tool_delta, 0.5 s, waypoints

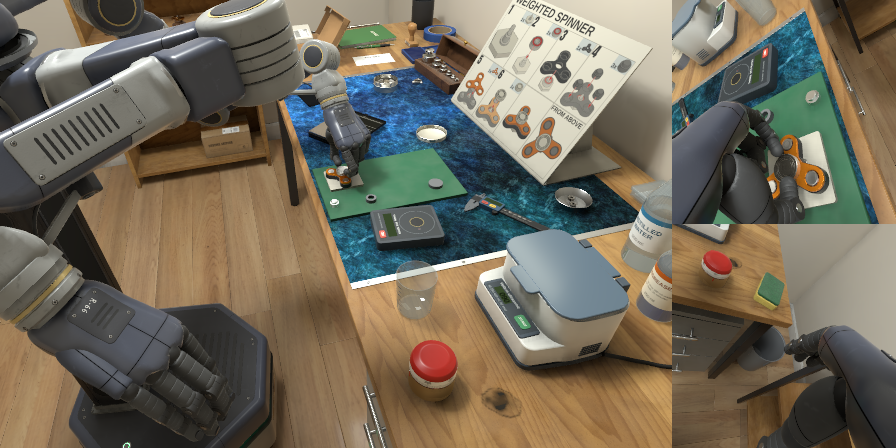R -184 407 247, 0 100 0, 97 0 -26, 96, tips 15 -12 123, 21 106 124, 4 106 125, -13 107 122, -28 104 102. L -11 566 838, 0 100 0, -46 0 89, 12, tips 17 -28 107, 17 -66 108, 7 -43 66, -9 -41 58, -21 -40 53. Base. Camera 594, -3 65 76, 100 5 0

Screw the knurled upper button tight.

R500500500 L501500502500501623488t500495498i501507498m500499498r499499498l500499498 B500500500
